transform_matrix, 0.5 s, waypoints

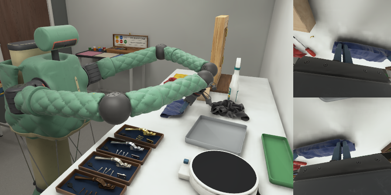R 737 202 44, -47 -3 -88, 6 -100 0, 7. L 725 380 44, -47 -2 -88, 6 -100 0, 6. Base. Camera 1042 -834 558, -41 82 -39, 89 45 0
right matrix: 0.879 0.056 -0.473 0.737 0.049 -0.998 -0.028 0.202 -0.473 0.001 -0.881 0.044; gripper: 0.007
left matrix: 0.879 0.057 -0.473 0.725 0.052 -0.998 -0.023 0.380 -0.473 -0.005 -0.881 0.044; gripper: 0.006
base: 0.000 0.000 0.000

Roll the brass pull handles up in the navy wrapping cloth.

right matrix: 0.881 0.056 -0.471 0.738 0.049 -0.998 -0.028 0.201 -0.471 0.001 -0.882 0.039; gripper: 0.005
left matrix: 0.880 0.057 -0.471 0.724 0.053 -0.998 -0.022 0.380 -0.471 -0.005 -0.882 0.039
